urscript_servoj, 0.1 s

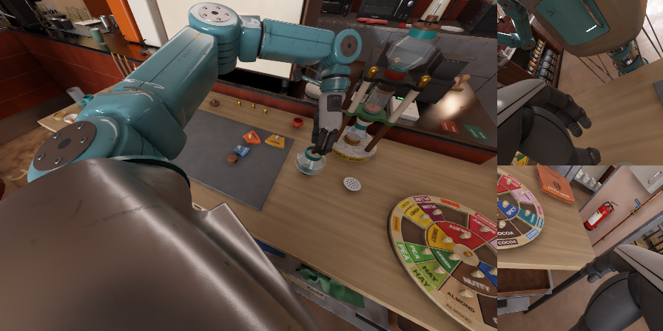R joints -6 49 49 139 55 -108 27, 327 -459 203, 0 0 -100, 94 -34 0, 96, tips 15 -12 123, 21 106 124, 4 106 125. L joints 110 40 -109 77 139 -86 -99, 473 207 191, 0 0 -100, 64 77 0, 26, tips 14 -27 124, 24 -67 125, 6 -67 125. Torso joints 315. Base. Head 52 52. Camera 112 60 524, 39 49 -78, 78 -62 0
servoj([-0.1037, 0.8498, 0.8540, 2.4316, 0.9651, -1.8847, 0.4791]) # right
rq_move(0) # right
set_thumb([0.015, -0.012, 0.123]) # right
set_index([0.021, 0.106, 0.124]) # right
set_middle([0.004, 0.106, 0.125]) # right
servoj([1.9167, 0.6940, -1.9066, 1.3466, 2.4275, -1.5027, -1.7254]) # left
rq_move(187) # left
set_thumb([0.014, -0.027, 0.124]) # left
set_index([0.024, -0.067, 0.125]) # left
set_middle([0.006, -0.067, 0.125]) # left
set_torso([0.315])
set_base([0.000, 0.000, 0.0000])
set_head([0.9018, 0.9006])

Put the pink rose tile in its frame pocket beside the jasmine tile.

servoj([-0.1042, 0.8491, 0.8547, 2.4279, 0.9649, -1.8827, 0.4759]) # right
servoj([1.9167, 0.6913, -1.9066, 1.3451, 2.4276, -1.5027, -1.7238]) # left
rq_move(188) # left
set_thumb([0.015, -0.026, 0.124]) # left
set_base([-0.020, 0.046, -0.0014])
